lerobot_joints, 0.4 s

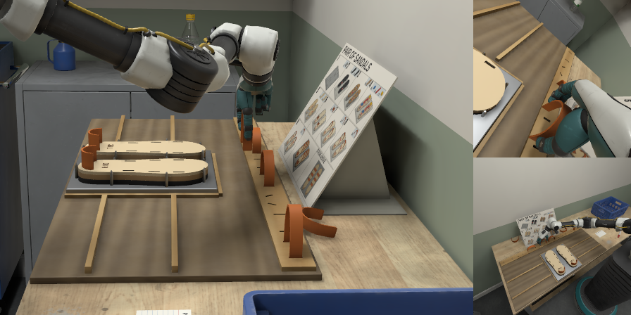R joints 14 61 74 67 -60 -16, 458 -622 97, 0 -2 -100, 100 0 0, 61, tips 15 9 124, 23 84 126, 6 84 125, -10 41 57, -22 41 51. Torso joints 444. Base. Camera -1181 -465 525, 95 -8 -29, -8 -100 3
{"j1.pos": 14.0, "j2.pos": 61.0, "j3.pos": 74.3, "j4.pos": 66.9, "j5.pos": -59.5, "j6.pos": -16.0, "grip.pos": 63, "thumb_x.pos": 15.4, "thumb_y.pos": 8.9, "thumb_z.pos": 124.5, "index_x.pos": 23.4, "index_y.pos": 84.4, "index_z.pos": 125.5, "middle_x.pos": 6.1, "middle_y.pos": 84.4, "middle_z.pos": 125.3, "ring_x.pos": -9.6, "ring_y.pos": 40.9, "ring_z.pos": 57.1, "little_x.pos": -21.7, "little_y.pos": 40.8, "little_z.pos": 51.5, "t1.pos": 444.1, "forward.pos": 0.0, "left.pos": 0.0, "turn_left.pos": 0.0}

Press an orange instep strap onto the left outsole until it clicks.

{"j1.pos": 2.1, "j2.pos": 63.8, "j3.pos": 99.2, "j4.pos": 57.8, "j5.pos": -59.5, "j6.pos": 9.6, "grip.pos": 48, "thumb_x.pos": 16.4, "thumb_y.pos": 32.2, "thumb_z.pos": 121.4, "index_x.pos": 22.5, "index_y.pos": 72.7, "index_z.pos": 124.6, "middle_x.pos": 6.0, "middle_y.pos": 71.5, "middle_z.pos": 123.3, "ring_x.pos": -10.6, "ring_y.pos": 41.9, "ring_z.pos": 56.1, "little_x.pos": -21.6, "little_y.pos": 41.8, "little_z.pos": 50.5, "t1.pos": 444.1, "forward.pos": 0.1, "left.pos": 0.0, "turn_left.pos": 0.0}
